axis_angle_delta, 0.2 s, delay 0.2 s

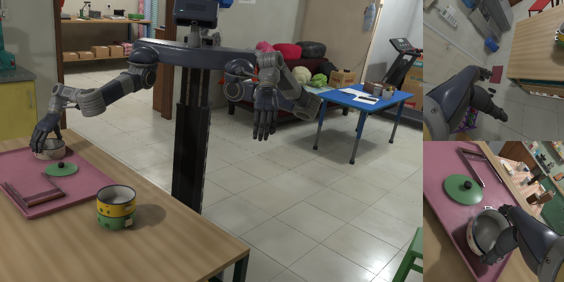R 268 -546 43, 0 0 -100, 98 -18 0, 96, tips 15 -12 121, 21 117 115, 4 117 118, -13 115 117, -28 111 98. L 478 302 314, 0 0 -100, -100 0 0, 96, tips 15 12 123, 21 -106 124, 4 -106 125, -13 -107 122, -28 -104 102. Base. Camera 1684 265 748, -92 -8 -38, -13 99 9

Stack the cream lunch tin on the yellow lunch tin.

right position: 1.7 1.9 2.9; rotation: 0.00 0.05 1.00 1.0; thumb: 0.1 3.0 0.4; index: 0.0 -1.4 0.5; middle: 0.0 -1.3 0.4; ring: 0.0 -0.5 0.2; little: 0.0 0.0 -0.1
left position: 0.0 0.0 0.0
base: 0.0 0.0 0.0
